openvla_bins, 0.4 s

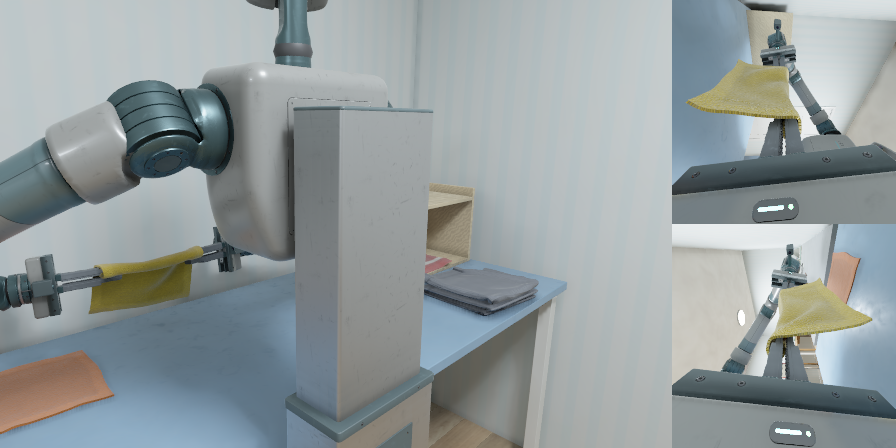R -372 87 1201, -47 14 -87, 12 99 9, 6. L -503 113 1072, 89 -14 44, -12 -99 -9, 5. Base. Camera 563, 1 -98 -22

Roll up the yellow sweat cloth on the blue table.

129 129 130 165 121 165 11 129 128 130 167 119 167 9 128 128 128
